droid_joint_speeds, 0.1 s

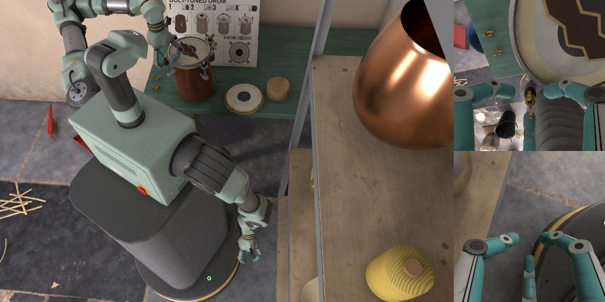R joints 17 20 -108 39 -135 47 117, 88 -314 333, -34 -25 -91, -28 95 -15, 36, tips 0 -26 146, 22 13 147, -22 13 147. L joints 111 58 -103 120 -113 108 -17, 411 285 992, 0 1 -100, 73 -69 -1, 44, tips 0 30 132, 26 -15 133, -26 -15 133. Torso joints 337. Base. Camera -223 -482 1839, 42 33 -85, 56 -83 -4

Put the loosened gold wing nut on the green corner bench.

[0.00, 0.00, 0.00, 0.00, 0.00, 0.00, 0.00, 0.75, 0.000, 0.000, 0.000, 0.000, 0.000, 0.000, 0.000, 0.000, 0.000, 0.14, 0.00, -0.18, 0.00, 0.09, -0.13, -2.09, 0.69, 0.000, 0.000, 0.000, 0.000, 0.000, 0.000, 0.000, 0.000, 0.000, 0.000, 0.000, 0.000, 0.00]
